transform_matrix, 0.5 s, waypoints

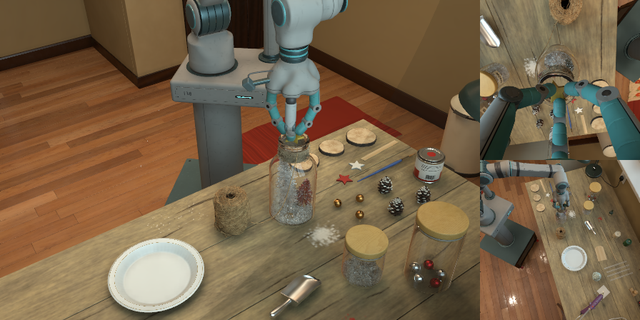R 543 325 253, 0 0 -100, -100 -5 0, 17, tips 0 -18 178, 17 9 178, -16 9 178. Camera 1519 426 889, -79 -18 -59, -20 98 -4
matrix: 0.051 -0.999 -0.001 0.543 -0.999 -0.051 -0.001 0.325 0.001 0.001 -1.000 0.253; gripper: 0.017; thumb: 0.000 -0.018 0.178; index: 0.017 0.009 0.178; middle: -0.016 0.009 0.178

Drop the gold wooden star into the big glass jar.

gripper: 0.039; thumb: 0.000 -0.029 0.179; index: 0.026 0.014 0.178; middle: -0.025 0.015 0.178
